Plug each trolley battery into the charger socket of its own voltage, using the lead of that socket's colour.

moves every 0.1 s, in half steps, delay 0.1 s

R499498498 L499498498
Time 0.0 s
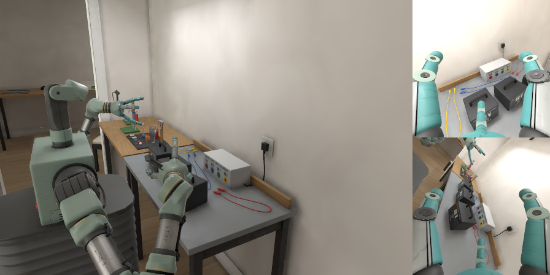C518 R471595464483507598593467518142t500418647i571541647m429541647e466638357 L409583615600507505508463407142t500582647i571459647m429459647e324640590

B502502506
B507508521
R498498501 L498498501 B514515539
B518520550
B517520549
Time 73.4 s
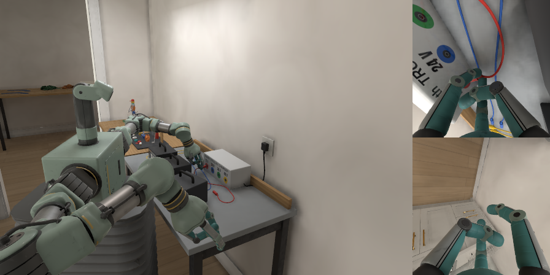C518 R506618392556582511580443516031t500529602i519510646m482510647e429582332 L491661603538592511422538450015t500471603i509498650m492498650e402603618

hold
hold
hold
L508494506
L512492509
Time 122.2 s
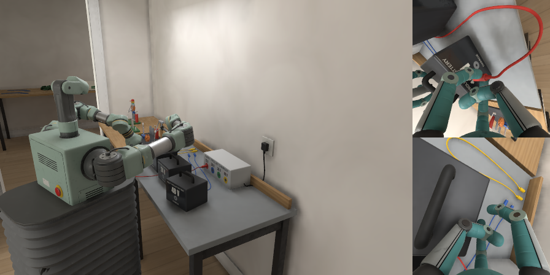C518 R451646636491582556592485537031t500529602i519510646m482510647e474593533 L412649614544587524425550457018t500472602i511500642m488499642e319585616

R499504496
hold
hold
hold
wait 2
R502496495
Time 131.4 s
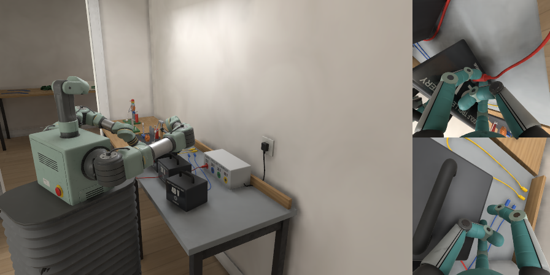C518 R451648635491582557592485537033t500529602i518511647m482515648e475594533 L417661616544586525425551458018t500472601i511498642m488498642e325592617

hold
R499496496
hold
L499496496
hold
L498496494
R501498496
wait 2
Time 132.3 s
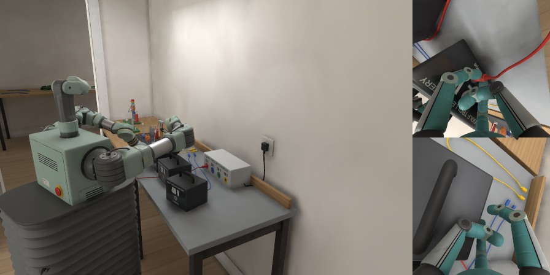C518 R451648635491582557592485537032t500528602i518511647m482511647e475594533 L417661616544586525425551458018t500472601i511499642m488498642e325592617

hold
Lt500500501i493499494m508499494
Lt500500502i511494498m489494498
L498496494i511494498m489494498
Li512495497m489494497
Li508495502m492494502
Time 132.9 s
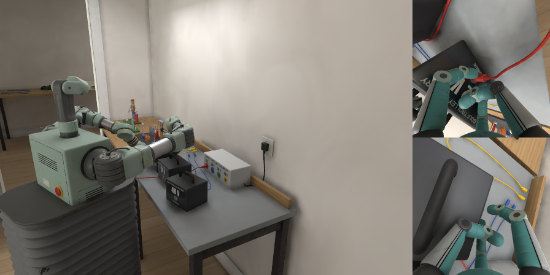C518 R451648635491582557592485537032t500529602i518511647m482511647e475594533 L417661616544586525425551457029t500472602i518494640m480493640e325592617

Li501497505m500497505
Li495499505m505500505
Li495500504m506501504
Li496500503m504500503
hold
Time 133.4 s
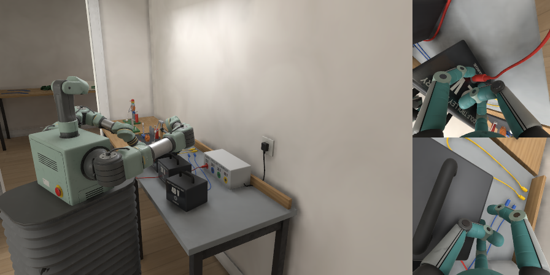C518 R451648635491582557592485537032t500529602i518511647m482511647e475594533 L417661616544586525425551457032t500472602i519490645m480490645e325592617

hold
hold
hold
hold
R501482496 L494478496
R504468494 L490458495502498499500
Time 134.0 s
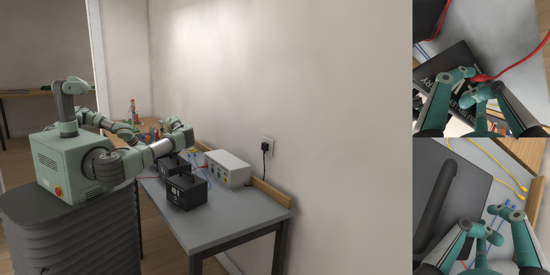C518 R451648635491582557592485537032t500529602i518511647m482511647e475594533 L417661616544586525425551457031t500472603i518490646m481489647e325592617

R512444481499498498500 L480438497500490500500
R521432463500496494500 L475430500500478500500
R533434437499492490500 L470432504498466501500
R544448413498490484500 L467440509498456501500
R550462395498488482500 L466446512496450501500
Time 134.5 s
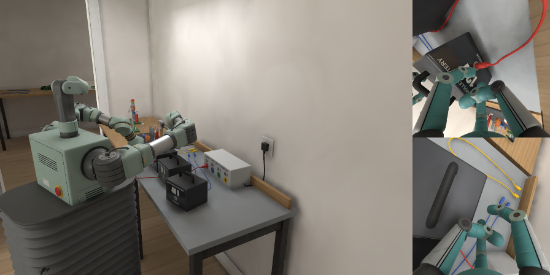C518 R453639631492582556591483538032t500528602i518511647m482511647e478588530 L413651616542586529429551451031t500472603i518490646m481489647e322587616

R551472387497486480500 L465450514496446501500
R553476384495486480500 L464452517496446501500
R550478383495486479500 L464452519498446501500
R550478383495486479500 L465454521498446501500
R550478383495486479500 L466454523498446501500
